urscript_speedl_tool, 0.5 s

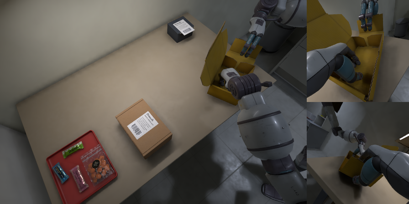R 456 695 637, -29 82 -49, -42 -57 -71, 41, tips 20 26 154, 30 88 154, 6 88 154. L 345 752 461, 16 99 5, 18 2 -98, 31, tips 21 -32 153, 30 -84 155, 6 -82 154. Base. Camera 776, -4 89 45, 100 4 0

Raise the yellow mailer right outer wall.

speedl(in_tool([0.012, 0.100, -0.004, 0.09, 0.00, 0.00]), a=5) # right
rq_move(176) # right
set_thumb([0.003, 0.002, -0.002]) # right
set_index([0.000, 0.000, 0.000]) # right
set_middle([0.000, 0.000, 0.000]) # right
speedl(in_tool([0.000, 0.000, 0.000, 0.00, 0.00, 0.00]), a=5) # left
rq_move(174) # left
set_thumb([0.001, 0.000, -0.002]) # left
set_index([0.000, 0.000, 0.000]) # left
set_middle([-0.001, -0.005, 0.002]) # left
set_base([0.000, 0.000, 0.000])
